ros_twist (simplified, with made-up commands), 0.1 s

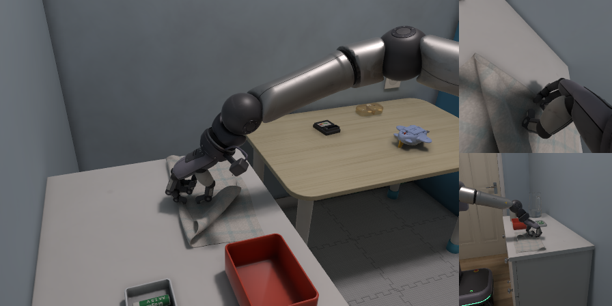R 533 -467 783, -3 1 -100, 93 -37 -4, 7, tips 14 26 90, 15 53 92, 5 37 63, -8 34 56. Camera 655 128 1240, -27 -82 -50, -95 31 0

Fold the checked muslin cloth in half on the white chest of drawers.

twist: {linear: {x: 0.004, y: -0.009, z: 0.022}, angular: {x: 0.02, y: 0.09, z: 0.00}}
gripper: {position: 0.007}
thumb: {thumb_x: 0.000, thumb_y: 0.000, thumb_z: 0.000}
index: {index_x: 0.000, index_y: 0.000, index_z: 0.000}
middle: {middle_x: 0.000, middle_y: 0.000, middle_z: 0.000}
ring: {ring_x: 0.000, ring_y: 0.000, ring_z: 0.000}
